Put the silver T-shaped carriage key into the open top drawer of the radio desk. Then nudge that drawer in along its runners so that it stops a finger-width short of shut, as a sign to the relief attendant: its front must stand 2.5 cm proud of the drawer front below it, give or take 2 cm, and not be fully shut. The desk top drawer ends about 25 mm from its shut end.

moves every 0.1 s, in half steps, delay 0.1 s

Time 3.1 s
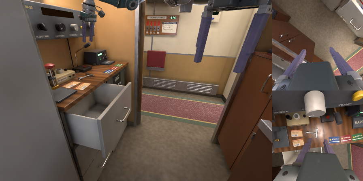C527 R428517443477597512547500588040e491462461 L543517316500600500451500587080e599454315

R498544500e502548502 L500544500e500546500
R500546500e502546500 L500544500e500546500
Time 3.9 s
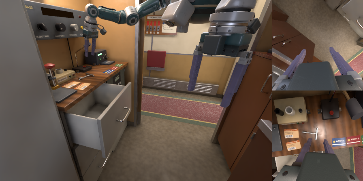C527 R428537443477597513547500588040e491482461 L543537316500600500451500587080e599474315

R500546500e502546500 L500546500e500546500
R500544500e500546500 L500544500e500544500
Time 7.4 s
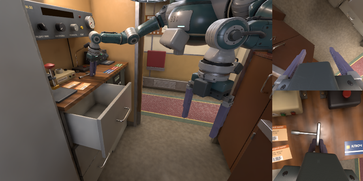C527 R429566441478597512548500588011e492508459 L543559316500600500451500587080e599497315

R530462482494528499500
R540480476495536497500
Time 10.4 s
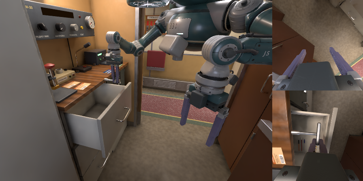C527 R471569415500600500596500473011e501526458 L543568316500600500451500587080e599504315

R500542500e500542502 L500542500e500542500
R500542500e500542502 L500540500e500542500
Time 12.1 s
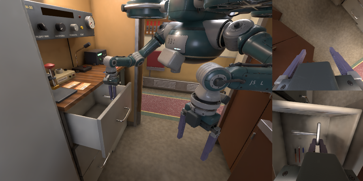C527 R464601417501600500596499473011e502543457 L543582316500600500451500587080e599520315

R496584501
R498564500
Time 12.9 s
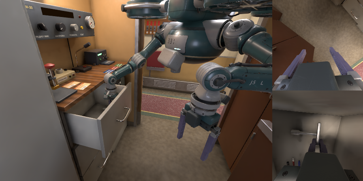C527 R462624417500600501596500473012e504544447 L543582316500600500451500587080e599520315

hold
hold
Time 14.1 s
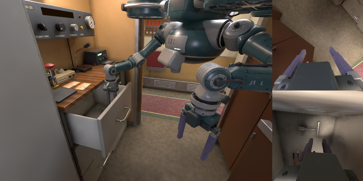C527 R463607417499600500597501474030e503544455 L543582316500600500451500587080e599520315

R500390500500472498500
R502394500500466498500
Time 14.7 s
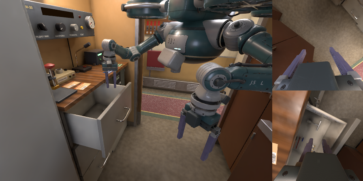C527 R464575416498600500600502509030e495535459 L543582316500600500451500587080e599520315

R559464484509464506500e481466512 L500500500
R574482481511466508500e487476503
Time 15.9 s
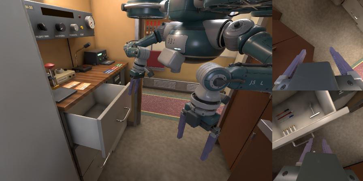C527 R493584408478597507571511569030e491527457 L543582316500600500451500587080e599520315

R439504518500498500500
R430500520
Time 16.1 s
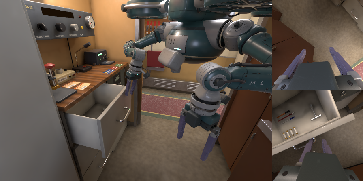C527 R488585410479598506571511570030e490527460 L543582316500600500451500587080e599520315

R422500522
R419498524
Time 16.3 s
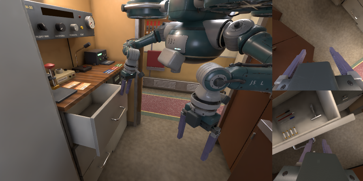C527 R481585412479598506570511570030e490525463 L543582316500600500451500587080e599520315

R420498522
R424498521
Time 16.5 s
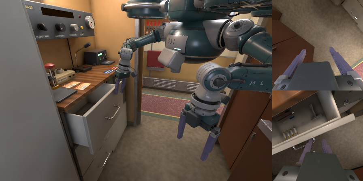C527 R472585414479598506570511570030e489523466 L543582316500600500451500587080e599520315

R433498519
R445498517
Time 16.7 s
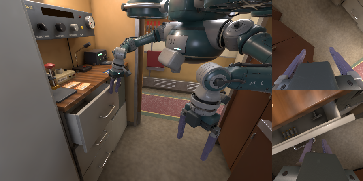C527 R464585416479598506570511570030e489522467 L543582316500600500451500587080e599520315

R456500513
R463500511
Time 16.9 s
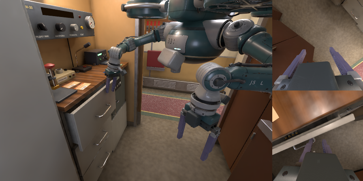C527 R459585418479598506570511570030e489521467 L543582316500600500451500587080e599520315

R478500506
R491500502
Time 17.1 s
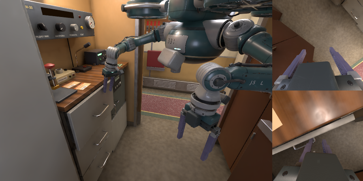C527 R455585419479598506570511570030e489521467 L543582316500600500451500587080e599520315

R500500500
hold
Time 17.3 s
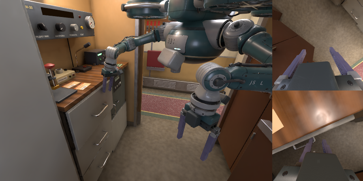C527 R455585419478597506570511570030e489521467 L543582316500600500451500587080e599520315

R504500499
R524498493
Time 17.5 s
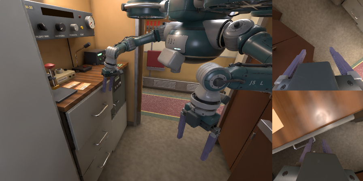C527 R455585419478597506570511570030e489521467 L543582316500600500451500587080e599520315

R550494486500500500540
R574482481500500500540
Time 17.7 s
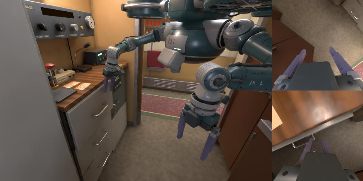C527 R458584418478597506570511570030e489521467 L543582316500600500451500587080e599520315

R583468476500500500540
R570466480500500498540
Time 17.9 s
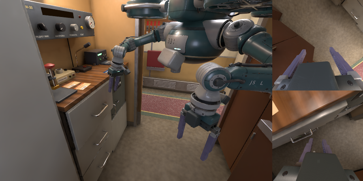C527 R467582416478597506570512570034e489522467 L543582316500600500451500587080e599520315

R550472486500502498540
R526484491500502498533
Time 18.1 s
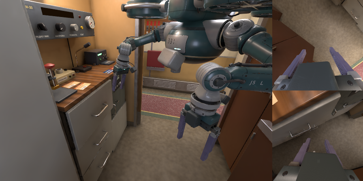C527 R473578414478597506570511570052e489522466 L543582316500600500451500587080e599520315

R509494496500500500500
hold
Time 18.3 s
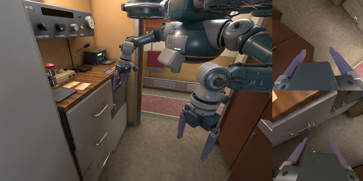C527 R476577413478597506571511570070e489521465 L543582316500600500451500587080e599520315

hold
hold
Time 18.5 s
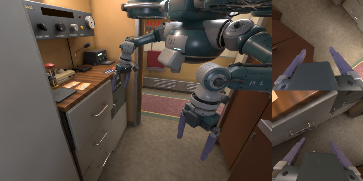C527 R476577413478597506571511570080e489521465 L543582316500600500451500587080e599520315

hold
hold
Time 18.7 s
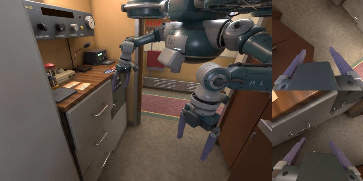C527 R476577413478597506571511570080e489521465 L543582316500600500451500587080e599520315

hold
hold
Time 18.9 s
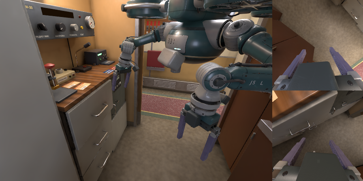C527 R476577413478597506571511570080e489521465 L543582316500600500451500587080e599520315

hold
hold
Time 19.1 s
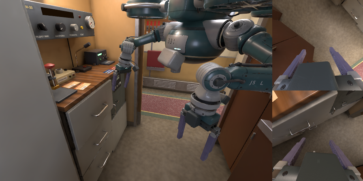C527 R476577413478597506571511570080e489521465 L543582316500600500451500587080e599520315

done
